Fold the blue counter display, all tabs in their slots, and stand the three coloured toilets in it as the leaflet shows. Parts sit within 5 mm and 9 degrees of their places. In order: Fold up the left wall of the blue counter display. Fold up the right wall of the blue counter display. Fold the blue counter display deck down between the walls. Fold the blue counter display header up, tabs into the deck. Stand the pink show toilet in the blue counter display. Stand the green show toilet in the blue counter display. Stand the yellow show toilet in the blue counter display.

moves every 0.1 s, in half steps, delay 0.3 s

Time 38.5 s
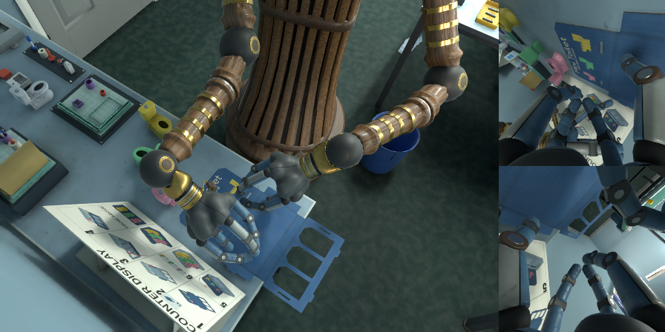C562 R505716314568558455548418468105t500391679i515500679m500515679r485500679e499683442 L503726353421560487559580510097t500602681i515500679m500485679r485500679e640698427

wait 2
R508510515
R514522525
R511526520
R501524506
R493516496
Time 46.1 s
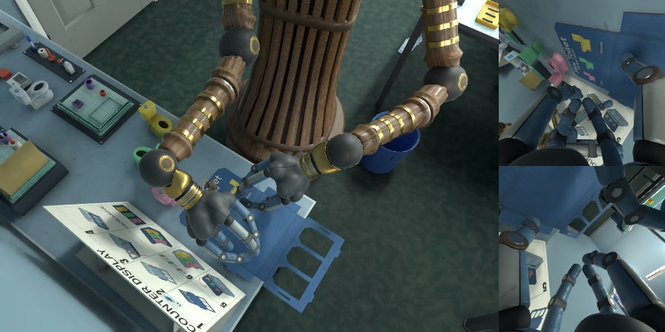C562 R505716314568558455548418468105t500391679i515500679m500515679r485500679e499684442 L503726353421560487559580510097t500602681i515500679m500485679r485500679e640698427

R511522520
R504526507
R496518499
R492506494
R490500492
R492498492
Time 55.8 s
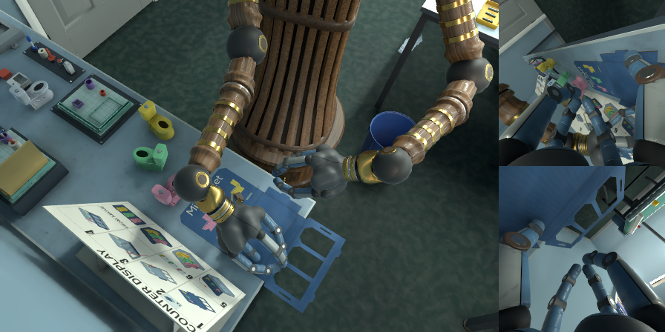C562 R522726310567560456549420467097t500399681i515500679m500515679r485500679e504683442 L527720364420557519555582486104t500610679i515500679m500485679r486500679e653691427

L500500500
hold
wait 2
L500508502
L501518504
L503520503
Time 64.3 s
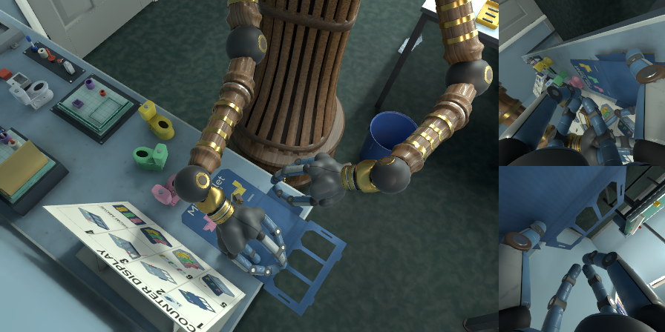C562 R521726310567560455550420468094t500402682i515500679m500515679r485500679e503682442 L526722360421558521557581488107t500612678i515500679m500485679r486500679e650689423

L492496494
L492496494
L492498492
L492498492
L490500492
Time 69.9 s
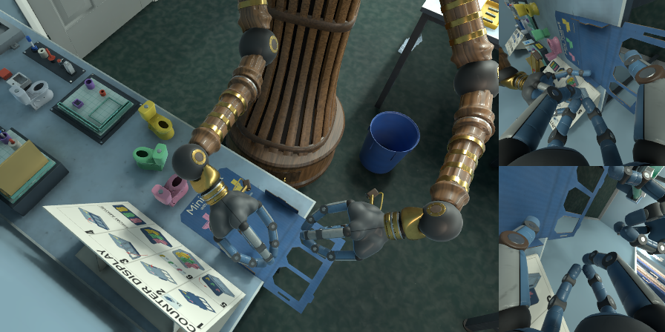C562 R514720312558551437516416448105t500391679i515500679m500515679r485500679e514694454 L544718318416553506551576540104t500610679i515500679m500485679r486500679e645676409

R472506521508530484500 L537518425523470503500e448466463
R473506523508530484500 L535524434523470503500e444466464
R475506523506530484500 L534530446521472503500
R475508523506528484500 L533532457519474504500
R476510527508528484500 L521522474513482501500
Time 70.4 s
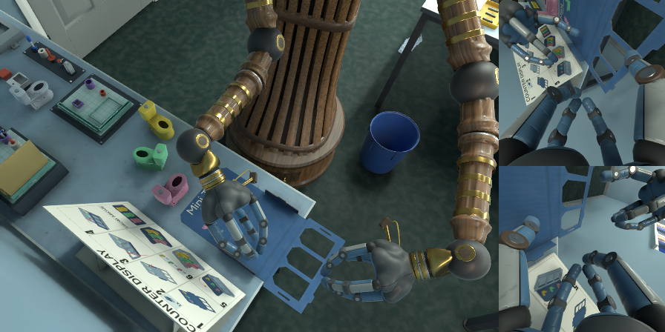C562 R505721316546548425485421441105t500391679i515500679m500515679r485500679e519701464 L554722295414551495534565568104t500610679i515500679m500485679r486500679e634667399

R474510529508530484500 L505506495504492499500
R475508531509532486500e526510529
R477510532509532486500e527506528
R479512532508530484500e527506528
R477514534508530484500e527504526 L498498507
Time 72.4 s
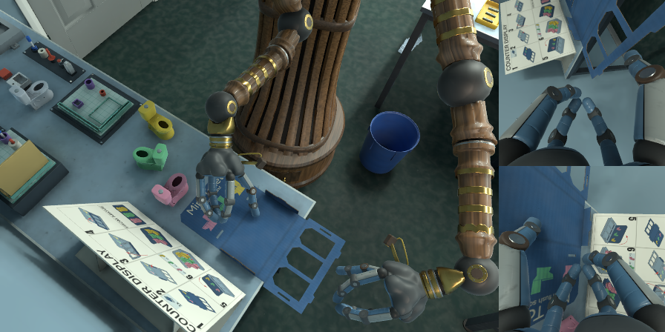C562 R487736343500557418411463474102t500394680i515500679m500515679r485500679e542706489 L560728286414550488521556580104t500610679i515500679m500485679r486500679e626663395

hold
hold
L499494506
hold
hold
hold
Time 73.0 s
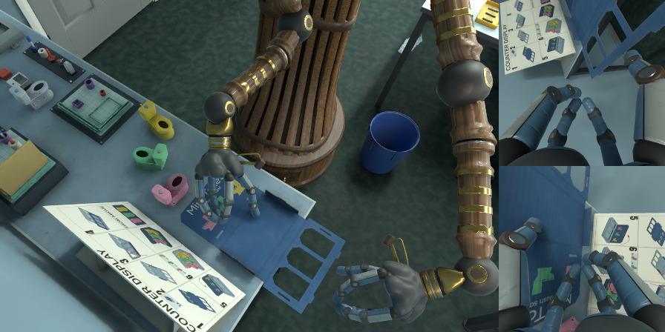C562 R487737343501558418410464474101t500394680i515500679m500515679r485500679e542706488 L560728286414550488521556580104t500610679i515500679m500485679r486500679e626663395

L506518509500490500500
L512538516500478500500
L511544518500480500500
L501540512
L486530512
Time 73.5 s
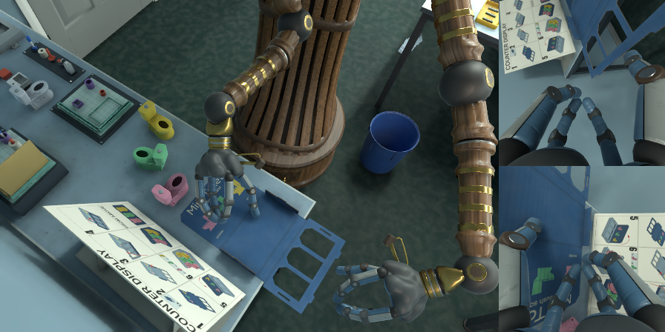C562 R487737343501558418410464474101t500394680i515500679m500515679r485500679e542706488 L561731287415550484517556581104t500610679i515500679m500485679r486500679e634671401

L475514516500498500500
L478492518
L485474516e520502507
L492462510e523492503
L492458508
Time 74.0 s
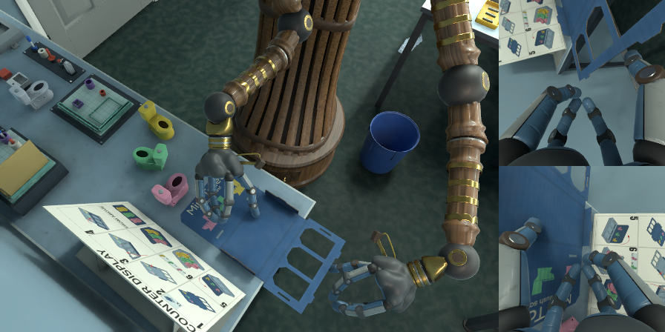C562 R487737343501558418410464474101t500394680i515500679m500515679r485500679e542706488 L558739290416550478512556582104t500610679i515500679m500486679r486500679e636678406

L493470506
L497486503
hold
L499498502
hold
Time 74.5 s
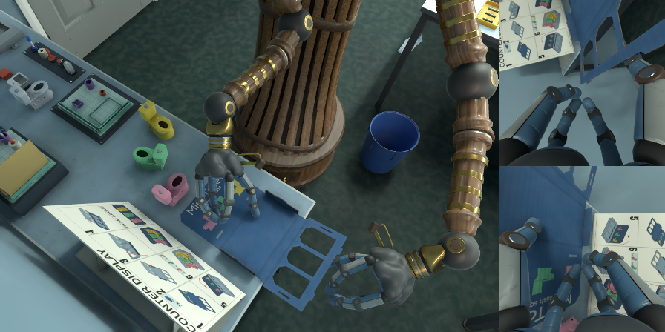C562 R487737343501558418410464474101t500394680i515500679m500515679r485500679e542706488 L557730292416550478512556582104t500610679i515500679m500485679r486500679e641677408

hold
hold
L498500500
hold
L498498500
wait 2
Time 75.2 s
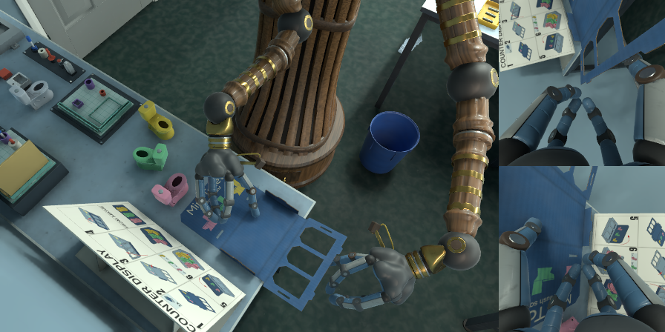C562 R487737343501558418410464474101t500394680i515500679m500515679r485500679e542706488 L557731292416550478512556582105t500610679i515500679m500485679r486500679e641676407

L491474506500498498500
L482448513501496496500
L474440519503496495500
L467442525503496495500e527484502
L458450529501496496500e525486500
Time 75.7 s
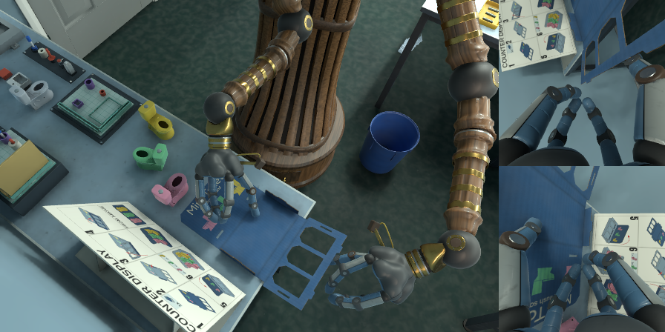C562 R487737343501558418410464474101t500394680i515500679m500515679r485500679e542706488 L555725293417551477511556582105t500610679i515500679m500485679r486500679e644676408

L455458534501496496500
L449474537503496495500
L451486535
L458510531501498498500
L470534522e491512504
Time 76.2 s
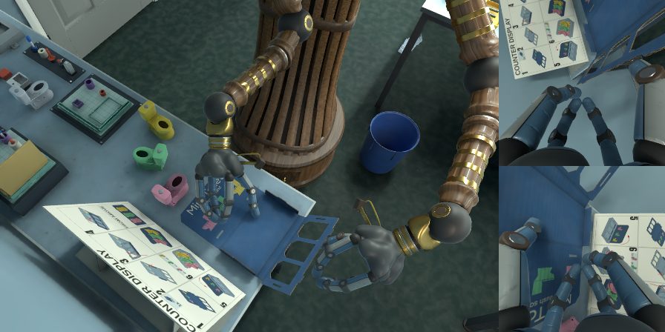C562 R487737343501558418410464474101t500394680i515500679m500515679r485500679e542706488 L544714300421556474511554584104t500610679i515500679m500485679r486500679e651673409

L481550513
L491558506
L495558505
L499554504i501502500
L499542502i501503500
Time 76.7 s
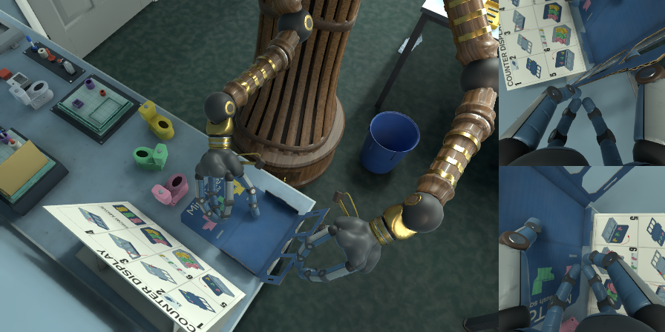C562 R487737343501558418410464474101t500394680i515500679m500515679r485500679e542706488 L537725305422557474511553584104t500610679i514499679m500485679r486500679e648678411

L497526503i502503500e492504500
L495510505e498498499
L493496506i502501500
L489488507i502499500
L490486509i501498501
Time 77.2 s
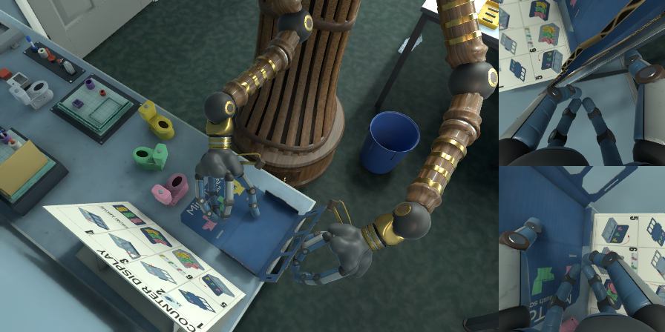C562 R487737343501558418410464474101t500394680i515500679m500515679r485500679e542706488 L537733306422557474511553584104t500610679i515502679m500485679r486500679e646681413

L490486509i501496501
L488488509i499496501
L486486512i498497500
L486486512i497499500
L484488512i498503500
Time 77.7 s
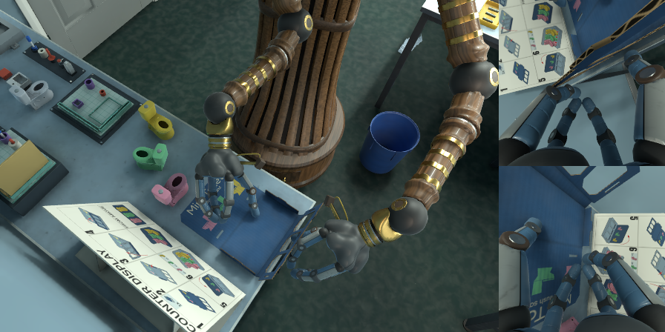C562 R487737343501558418410464474101t500394680i515500679m500515679r485500679e542706488 L534730308422557474511553584104t500610679i516498679m500485679r486500679e646681413

L482490513i499504499
L477490516i500503499
L476492518502498501500i501501500
L483494514
L488496509
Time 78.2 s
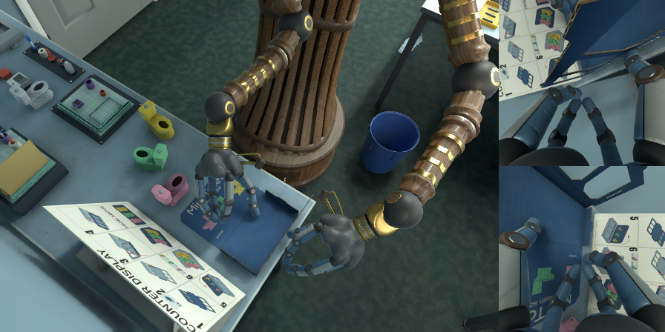C562 R487737343501558419411464474101t500395680i515500679m500515679r485500679e542706488 L530727310422557474512554583104t500609679i513501679m500485679r486500679e647681413

L496498501
L505496495e499496496
L516492488
L523488484
L527484483
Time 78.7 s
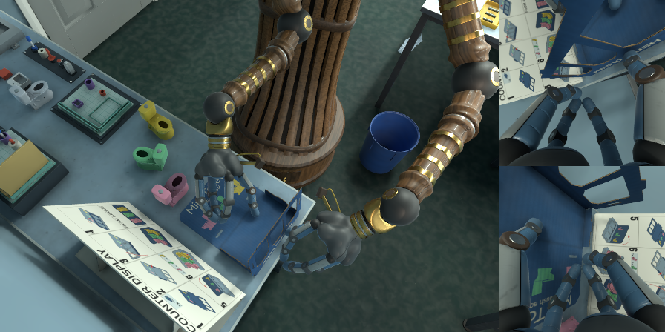C562 R487737343501558419411464473101t500395680i515500679m500515679r485500679e541706488 L530727310422558474513554583104t500609679i514501679m500485679r486500679e647680412

L525484484
L516490488
hold
hold
Li501499500
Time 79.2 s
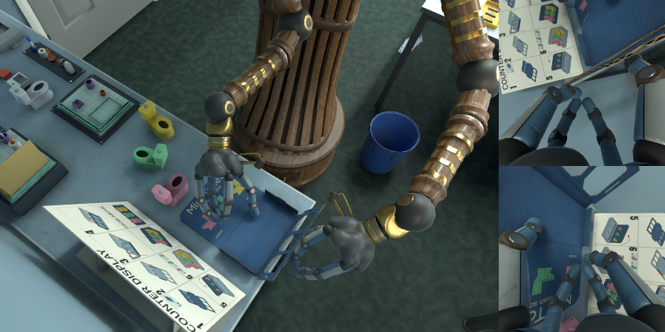C562 R487737343501558418411464474101t500394680i515500679m500515679r485500679e541706488 L537724306422557474511553584104t500610679i514501679m500485679r486500679e648678412

Li501499499
Li502499499
Li501500500
L499500502
Li500501501
Li499501502
Li499502501
hold
R498500500497500513500e506500507 Li498501499
R494480501 Li499500498
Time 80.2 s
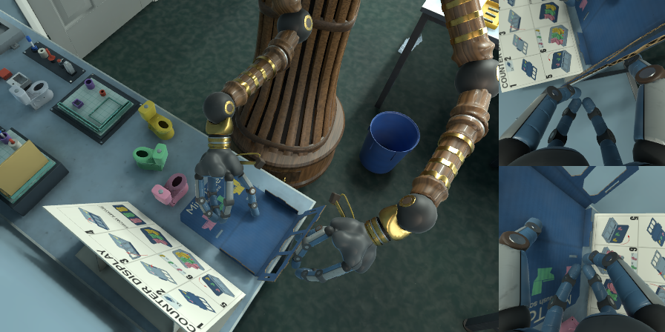C562 R487737343501558419411464473101t500395680i515500679m500515679r485500679e541706488 L537724306422557474510553584104t500610679i515500680m500485679r486500679e648678412

R491464506498496519500 Li501499499
R486458512500490527500
R481464513504486532500 L499496504
R481470513504484534500
R481476515504484534500
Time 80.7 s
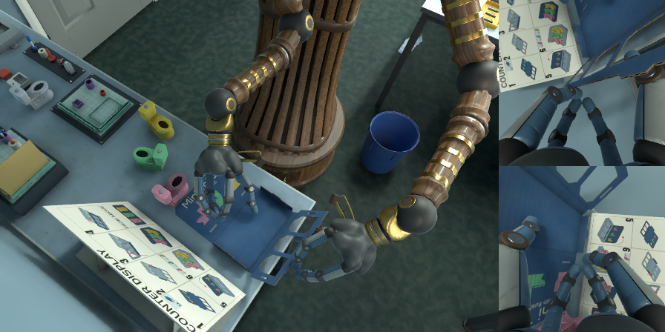C562 R485731344497558419417453470105t500391679i515500679m500515679r485500679e541707489 L537724306422557474510553584104t500610679i514500678m500485679r486500679e649678412

R483478514504484534500
R485478516502484534500
R488480517502484534500e479514513
R490482517504484534500e480512511
R490486517504486534500
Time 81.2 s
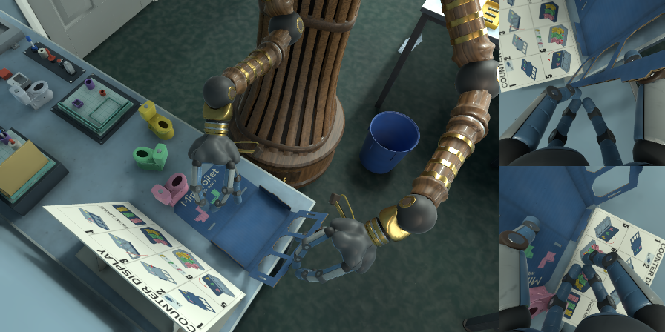C562 R480724347490559420442431457105t500391679i515500679m500515679r485500679e533712493 L537724306422557474510553584104t500610679i515500679m500485679r486500679e648678412

R488488519504486534500
R491490521504484534500
R492498518503486528500
R493510514503490520500
R495524512501494512500
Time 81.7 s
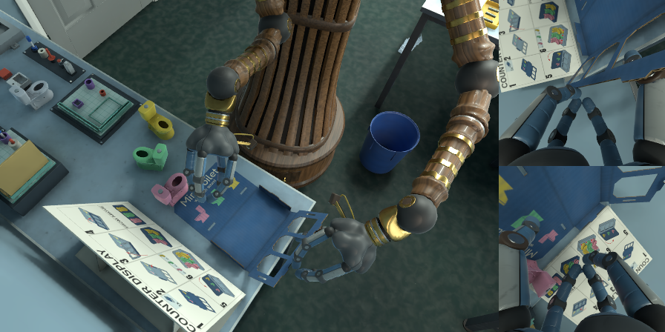C562 R477720352482558421474419447105t500391679i515500679m500515679r485500679e525717499 L537724306422557474510553584104t500610679i515500679m500485679r486500679e648678412

R496534507
R495528505500500500500
R497518503
hold
hold
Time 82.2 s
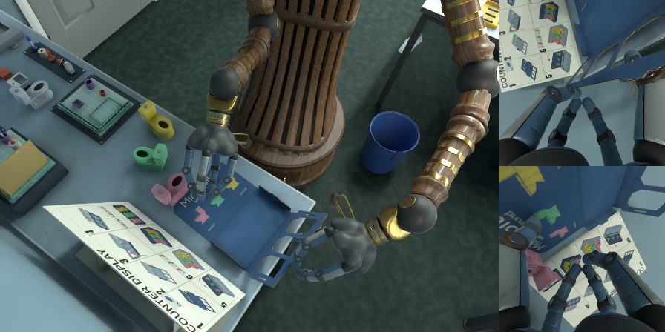C562 R476725355480558421486418444098t500397681i515500679m500515679r485500679e519720504 L537724306422557474510553584104t500610679i515500679m500485679r486500679e648678412

R496510499
L486494503500502500500i500500501
L465490507500508500500
L456488513500510498500
L462490520i501501501e489492488
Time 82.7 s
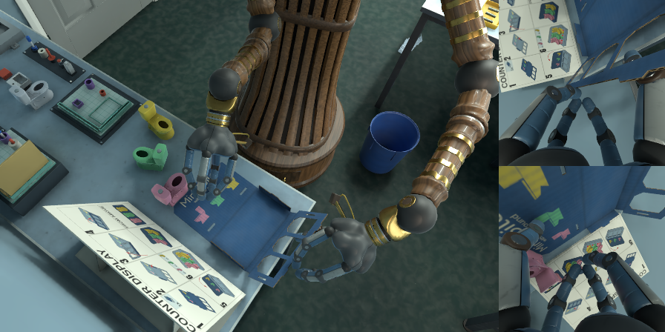C562 R476726355480559422485419443096t500399682i515500679m500515679r485500679e519720503 L535723306422557475511553584104t500610679i514500679m500485679r486500679e648678411

L471490524e500496498
L472490527i502502500e498502500
L469496526i501502499e496504501
L469502524i500500499e494506501
L471506524e490508502
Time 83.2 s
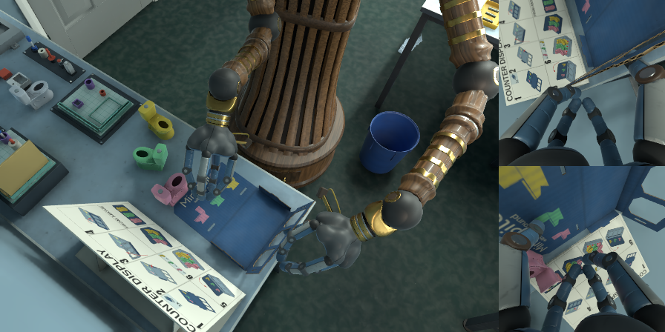C562 R476726355480559422485419443096t500399682i515500679m500515679r485500679e519720503 L526721311421557478515553584104t500609679i515501680m500485679r486500679e645677409

L475512523500500502500i499499500e489512505
L476516520e489514505
L478520518
L481516513
hold
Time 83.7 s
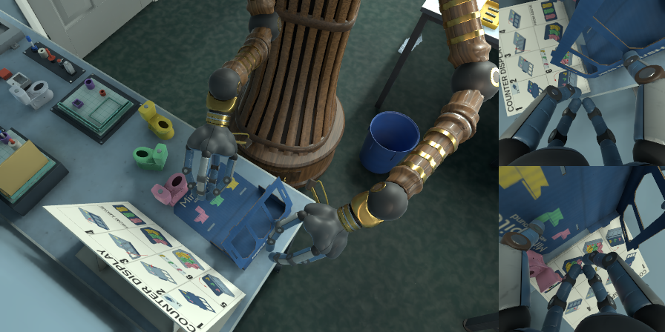C562 R476726355480559422486419443096t500399682i515500679m500515679r485500679e519720503 L520724316421558479517553583102t500607680i515501679m500485679r486500679e644678410

hold
hold
L489512507
L489516505
L491518504
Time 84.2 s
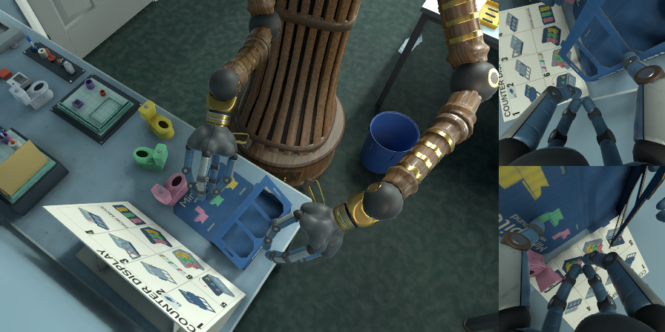C562 R476726355480559422486419443096t500399682i515500679m500515679r485500679e519720503 L520725317422559480518552583101t500606680i515501679m500485679r486500679e643678409

R498506499 L491518504
R497486495e513496495 L491516504
R500466490496502501500
R512452481496504501500
R526450471
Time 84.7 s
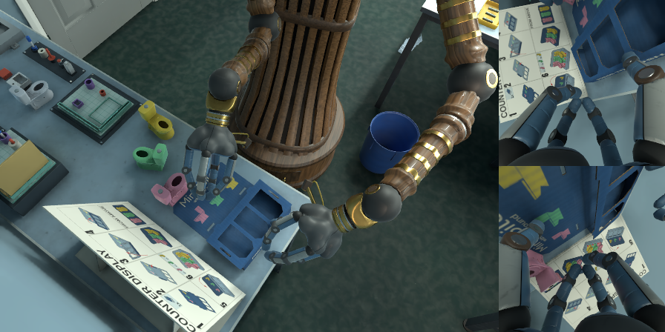C562 R476725354480559421486419443101t500394680i515500679m500515679r485500679e521720502 L519726317421559481517551585101t500606680i515501679m500485679r486500679e642679409

R536454460498504499500
R539458456498504500500
R539458456498504500500
R536460460e546458454
R521474476500502500500e530470470
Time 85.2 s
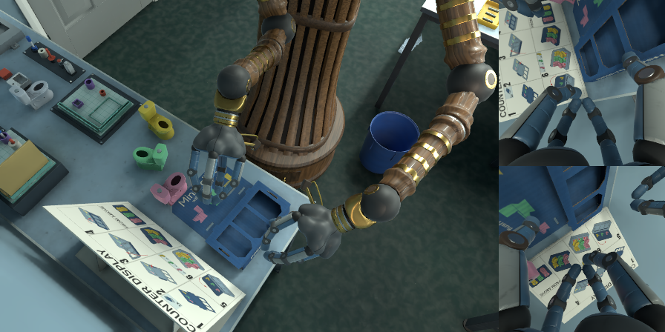C562 R484711343477557421484418445105t500391679i515500679m500515679r485500679e532712491 L519726317421558480516550585101t500606680i515501679m500485679r486500679e642679410

Re510488489
hold
hold
hold
hold
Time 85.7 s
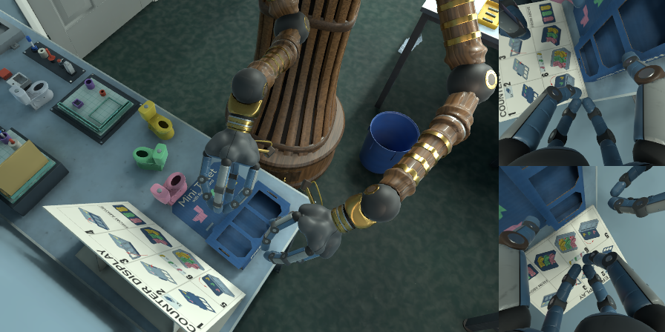C562 R488707339476557422484418445105t500391679i515500679m500515679r485500679e539706485 L519726317421558480516550585101t500606680i515500679m500485679r486500679e642679410

R500500502
R500500500
R500500500
hold
hold
hold
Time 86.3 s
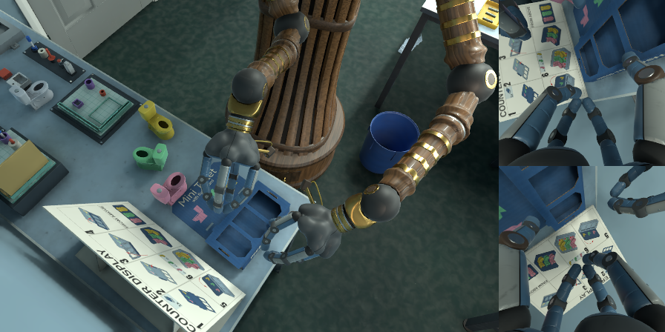C562 R488707339476557422484418445105t500391679i515500679m500515679r485500679e539706485 L519726317421558480516550585101t500606680i515500679m500485679r486500679e642679410

R495528503
R493556504
R498556500
R507540496
R509522494
R507506494
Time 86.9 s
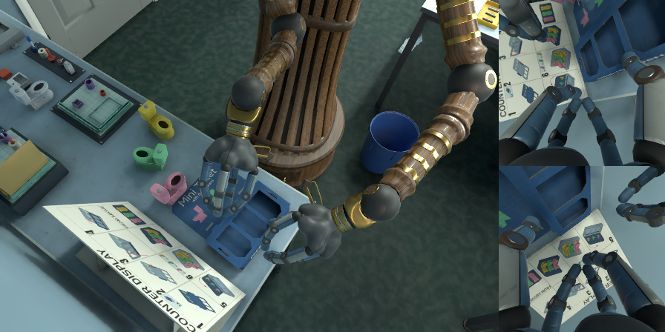C562 R488716339476557422483418445105t500390679i515500679m500515679r485500679e535709488 L519726317421558480516550585101t500606680i515501679m500485679r486500679e642679410

R507498496
R509500496
R507500496
hold
hold
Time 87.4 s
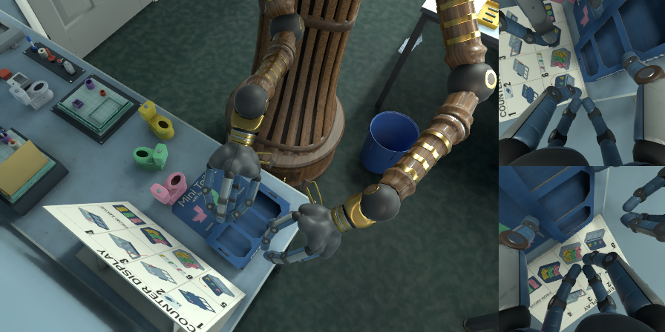C562 R489719337476558422485418444106t500389678i515500679m500515679r485500679e535709488 L519726317421558480516550585101t500606680i515501679m500485679r486500679e642679410

hold
R490496511e503502503 L491492506
R475494523 L482478513
R457496543 L467478525
R443496561 L454488538e492504500
R435498571 L453500542e488506501
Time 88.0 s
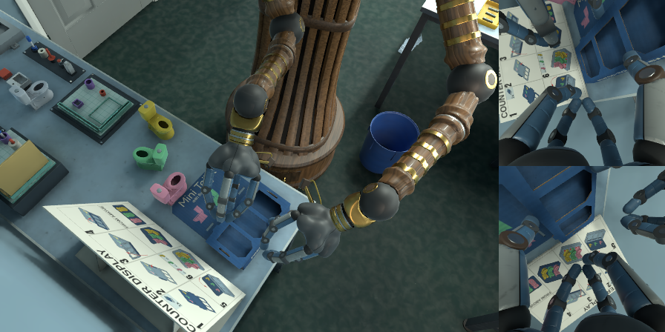C562 R488719339476558422484418444105t500390679i515500679m500515679r485500679e535710489 L517725318421558479516551584104t500609679i515500679m500485679r486500679e643679410

R434500574 L464508531e486508501
R435502571 L480520517
R438506567e438530548 L493524506
R447508554e444522540 L499522502
R460512537e454516530
